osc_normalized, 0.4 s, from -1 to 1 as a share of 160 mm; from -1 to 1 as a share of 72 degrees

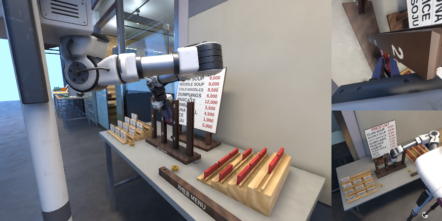R 658 138 190, 42 0 -91, 91 1 42, 16. Base. Camera 131 -537 391, 59 79 -18, 80 -60 -1

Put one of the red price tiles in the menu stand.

[0.003, 0.000, -0.498, 0.000, 0.000, 0.000, 0.72, 0.000, 0.000, 0.000]
